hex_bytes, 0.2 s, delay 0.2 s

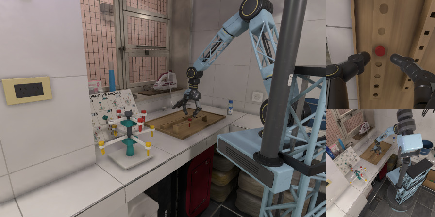R 190 383 1243, -6 100 5, -76 -7 65, 38, tips 0 -32 176, 30 124 157, 0 29 178, -30 125 157. Base. Camera 503, 0 27 96, 100 -1 0

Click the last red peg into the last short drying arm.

7F27F5882800800800C0C800800800800800800800800800800800800800800800
